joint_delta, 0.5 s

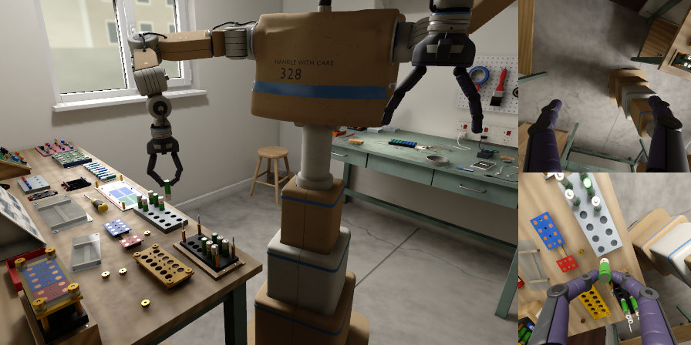R joints 87 62 -112 113 -67 -11 5, 307 -386 974, 1 0 -100, -69 72 0, 12, tips 0 -14 145, 0 14 146. L joints 135 39 -116 108 -84 33 -118, 363 303 1242, 0 0 -100, 0 -100 0, 126, tips 0 75 146, 0 -74 147. Torso joints 666. Base. Camera 1022 276 1371, -84 -40 -36, -43 90 0

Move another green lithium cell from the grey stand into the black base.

R481266536466463501529488t500516493i500477489 L501501501502500500501500 B500500500
